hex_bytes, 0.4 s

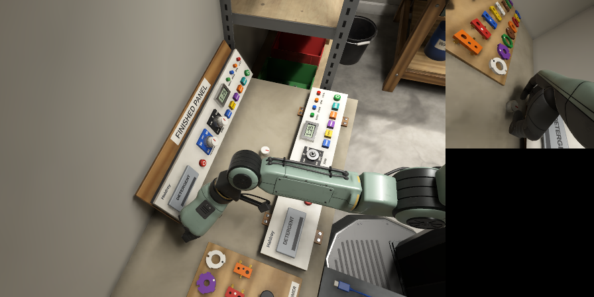R -147 766 231, -29 92 28, -68 0 -73, 18, tips 22 31 129, 23 82 130, 7 52 90, -13 48 80. Camera 1646, -9 85 51, 99 10 0

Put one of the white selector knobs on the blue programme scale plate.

8057FD81A800800800D88800800800800800800800800800800800800
